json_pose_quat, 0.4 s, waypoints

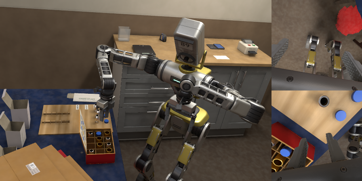R 402 -270 92, 6 -1 -100, -99 -13 -5, 38. L 376 147 263, 0 0 -100, 0 -100 0, 110. Base. Camera 1339 521 995, -72 -47 -50, -59 80 11
{"right": {"position": [0.402, -0.270, 0.092], "rotation": [0.015, -0.752, 0.659, -0.024], "gripper": 0.038}, "left": {"position": [0.376, 0.147, 0.263], "rotation": [0.000, 1.000, 0.001, 0.000], "gripper": 0.110}, "base": [0.000, 0.000, 0.000]}

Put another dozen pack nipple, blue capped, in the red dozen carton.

{"right": {"position": [0.362, -0.289, 0.090], "rotation": [-0.011, -0.878, 0.476, -0.043]}}
